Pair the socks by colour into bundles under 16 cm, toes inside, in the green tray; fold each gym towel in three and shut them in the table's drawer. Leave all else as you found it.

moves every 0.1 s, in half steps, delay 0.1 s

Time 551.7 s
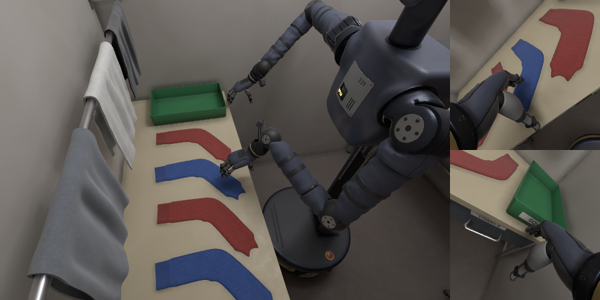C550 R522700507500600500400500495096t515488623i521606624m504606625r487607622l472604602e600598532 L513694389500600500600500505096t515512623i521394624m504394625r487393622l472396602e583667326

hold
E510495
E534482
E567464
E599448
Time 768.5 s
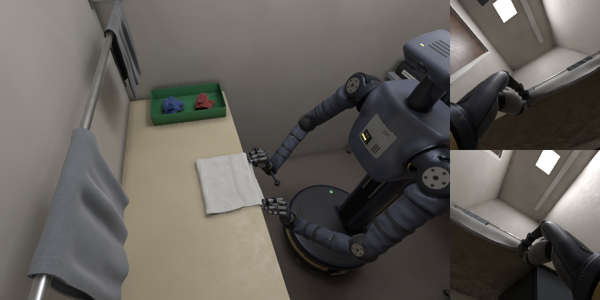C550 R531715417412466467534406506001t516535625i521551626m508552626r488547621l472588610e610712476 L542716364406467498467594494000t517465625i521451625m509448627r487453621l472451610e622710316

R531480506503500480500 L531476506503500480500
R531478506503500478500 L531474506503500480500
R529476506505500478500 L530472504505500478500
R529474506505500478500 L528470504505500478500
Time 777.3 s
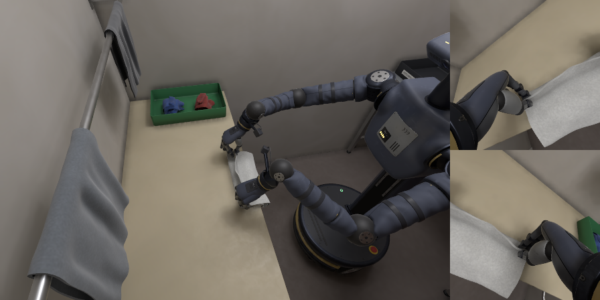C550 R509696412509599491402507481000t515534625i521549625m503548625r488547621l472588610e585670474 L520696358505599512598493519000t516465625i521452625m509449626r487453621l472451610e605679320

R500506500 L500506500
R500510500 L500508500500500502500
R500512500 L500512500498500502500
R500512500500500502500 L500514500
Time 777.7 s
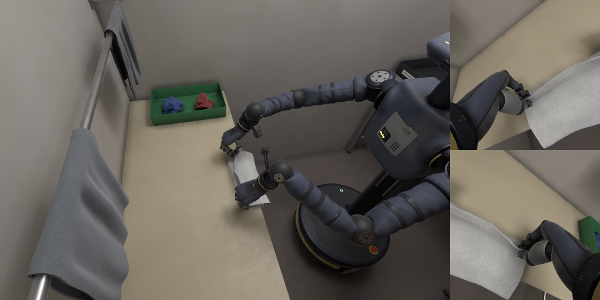C550 R509698412509599492402507481000t515534625i521549625m503548625r488547621l472588610e585670474 L520698358504599511598493519000t516465625i521452625m509449626r487453621l472451610e606679320

R500512498502500502500 L500512502
R502514500 L500512500
R500512500 L500512500498500502500
R500510500 L500512500
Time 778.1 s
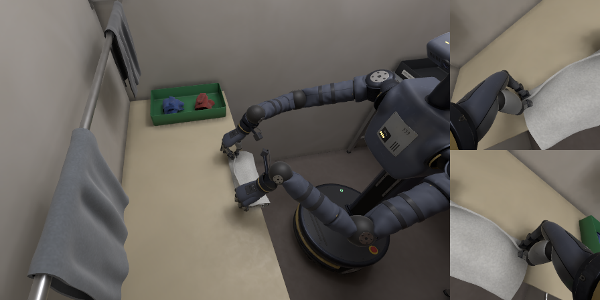C550 R509701412508599492402506481000t515534625i521549625m503548625r488547621l472588610e585672474 L519701358504599510598494519000t516465625i521452625m509449626r487453621l472451610e606681320

R500508500500500502500 L500508500
R500506500 L500506500
hold
R500504500
hold
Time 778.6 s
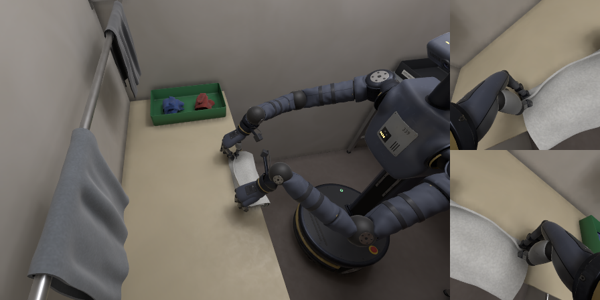C550 R509702412507599492402505481000t515534625i521549625m503548625r488547621l472588610e586673474 L519702358503599510598495519000t516465625i521452625m509449626r487453621l472451610e607681320

hold
R498504500 L498504498
R496504499 L496504497
R490504499 L490504497
R484502498 L486504496
R480502495 L482504496
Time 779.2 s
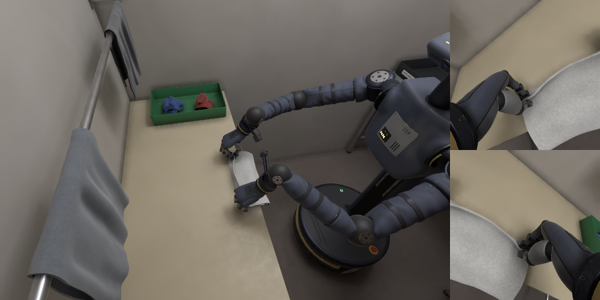C550 R508702412507599492402505481000t515534625i521549625m503548625r488547621l472588610e586672474 L518702358504599510598495519000t516465625i521452625m509449626r487453621l472451610e606681320

R478502495 L478502495
R480504495 L478502495
R482504498 L482504496
R486502498 L486504496
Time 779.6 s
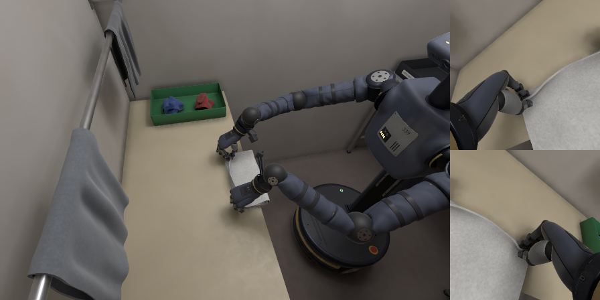C550 R504702411507599492402505481000t515534625i521549625m503548625r488547621l472588610e584671470 L515702357504599510598494519000t516465625i521452625m509449626r487453621l472451610e605679322

R492502499 L490502499
hold
hold
R498502500 L498504498
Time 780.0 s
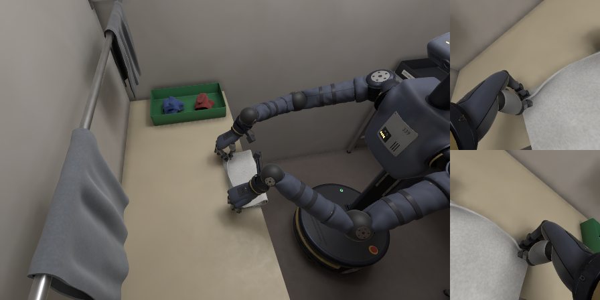C550 R502702410507599492402505481000t515534625i521549625m503548625r488547621l472588610e583670469 L513702357504599510598495519000t516465625i521452625m509449626r487453621l472451610e604678323

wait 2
R496498499 L496498497
R494492499 L496494497
R494490499 L494490499
R496490499 L494490499
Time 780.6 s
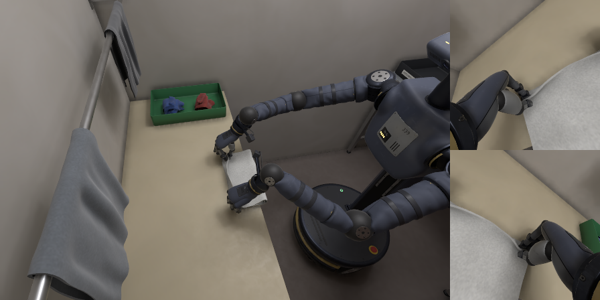C550 R501701410507599492402505481000t515534625i521549625m503548625r488547621l472588610e583670468 L512701357504599510598494519000t516465625i521452625m509449626r487453621l472451610e603677323

R498492500 L498492500
hold
hold
hold
R498500500t505538482i497481490m502491495r500501501 L498500500t504463481i498517491m496511494r500499500l500499500
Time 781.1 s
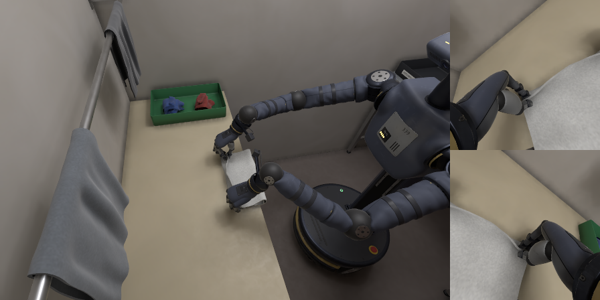C550 R501700410507599492402505481000t515534625i521549625m503548625r488547621l472588610e583669468 L512700357504599510598494519000t516465625i521452625m509449626r487453621l472451610e603676323

R498498500t503524490i499494497m501500498r499507501l500495501 L496498499t501477490i499504498m496504497r500493501l498493501
R496498499t501504497i499509499m501511500r499511501l501488501 L496496499t500497497i500490500m498491499r499484502l499486500
R496498499t500494499i499515500m501515500r500516500l501483500 L496498497t499508500i500485501m501488500r500483500l500485500
R496496497t500491500i499515499m501515500l501489499 L496498497t499511500i500483500m500486500
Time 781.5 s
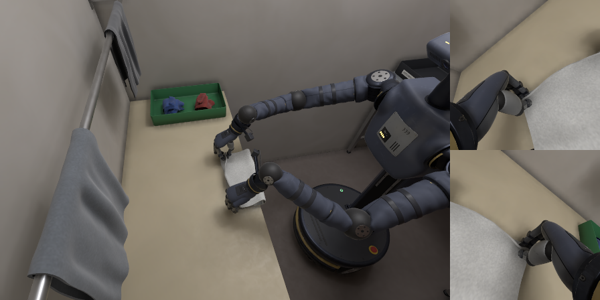C550 R500699410507599492402505481003t515537623i521555625m503555625r487555622l472579611e582668468 L511699356504599510598495519003t516463623i521445625m504444625r487442623l471441610e602675324

R496496497t500491501m501509500l500496499 L496498499i500490500l501493499
R496496499t500496501i500503501m501503501r500504500l500497499 L498496502t500503500i500497499m500496500
L498498500i500501500
Lm500501500
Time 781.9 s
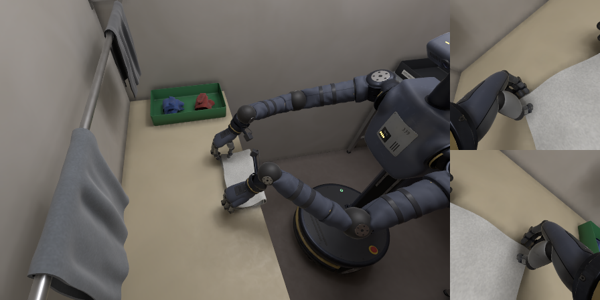C550 R499699410507599492402505481025t515527624i521567626m504567625r487565622l473570609e582668467 L510699356504599510598495519025t515473624i521433625m504433625r487434622l472432609e602675324

R500500500t500501500 L500500500
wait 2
R498496500t500493500i500507500m500507500r500508500l500507500 L498496500t500509500i500491500m500491500r500491500l501491500
R494490499500500502500t500491500i500509500m500509500r500509500l500509500 L494490499500500502500
R492480497499500504500t500492500 L492480499499500504500m500493500r500493500
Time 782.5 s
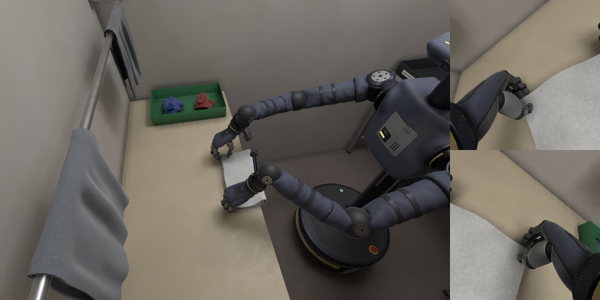C550 R499698410507599492402505481026t515526625i521568626m504568626r487568622l473570609e582667467 L510698356504599510598495519027t515474624i521432626m504432625r487432622l472429609e602674324

R490472497499500506500 L490472499499500508500
R496464499499500510500 L494464499498500512500
R504458503498500514500e503494525 L502458498498500514500
R514460504496500518500e509502538 L516458502498500516500e509506475
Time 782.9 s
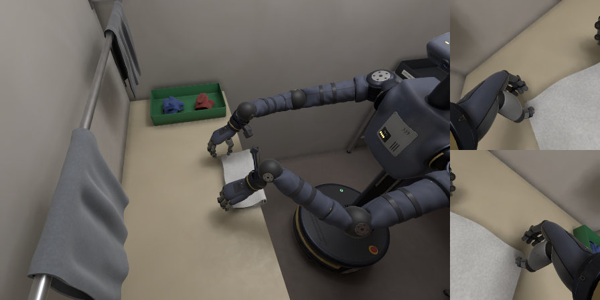C550 R497692409502600491402500481041t515519625i521575626m504575626r487575622l473577609e581666467 L508693356498600509598500519041t515481624i521425626m504425625r487425622l473423609e601673324

R524464505494500517500 L526464504498500518500
R529472506494500515500 L527472506498500516500
R528478504496500512500 L525480506500500512500
R520486503497500508500 L520486503501500508500
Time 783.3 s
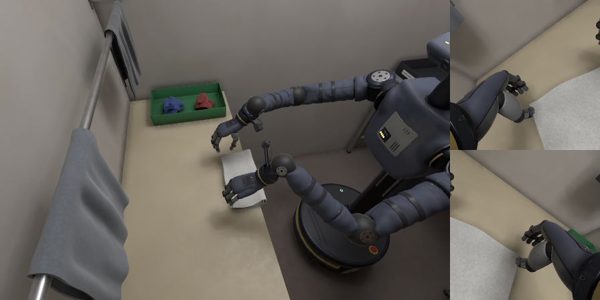C550 R501684410489599488403487481041t515519625i521575626m504575626r487575622l472577609e584667475 L512684356485599507597513519041t515481624i521425626m504425625r487425622l473423609e604675318

R512494504 L512492502499500504500
R504498501 L506496501
R500498500 L502500500
hold
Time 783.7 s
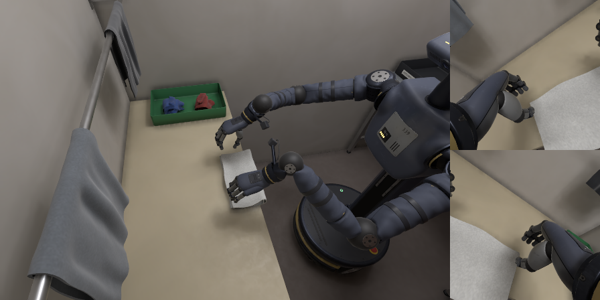C550 R504682411485598486403483481041t515519625i521575626m504575626r487575622l472577609e585669478 L515682357481598507597517519041t515481624i521425626m504425625r487425622l473423609e606677317

hold
R507500505501500504500t500499500i500501500m500501500r500502500l500501500 L506500501500500502500t500504500i500496500m500496500r500496500l500495500
R517500510501500506500 L514500504499500506500t500511500i500490500m500489500r500489500l500489500
R532502520501500510500r500501500 L525500506498500514500
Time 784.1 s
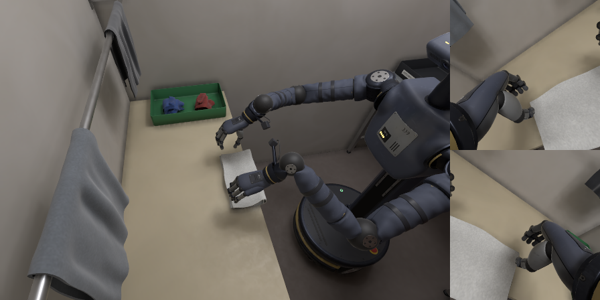C550 R505682411484598487404481481042t515518625i521576626m504576626r487576622l472578609e586669479 L515682357480598507596518519046t515483624i521422626m504423625r487422622l473420609e606678316

R544502530500502516500 L538502505497500520500l500495500
R553502540499502520500 L547504509497502524500
R557504544501502522500 L551504511496502526500i500499500
R556508548501502524500 L553506511496500528500
